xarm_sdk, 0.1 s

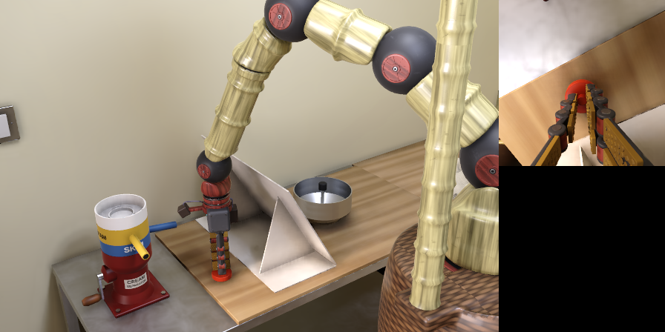R 540 322 828, 0 0 -100, 95 -30 0, 12. Camera -569 737 1656, 82 -37 -43, -43 -90 -3
arm.set_servo_cartesian([540.1, 321.8, 827.9, -179.9, 0.3, 72.4])
arm.set_gripper_position(74)

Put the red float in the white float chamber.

arm.set_servo_cartesian([541.3, 322.9, 841.7, -179.9, 0.3, 72.4])
arm.set_gripper_position(44)
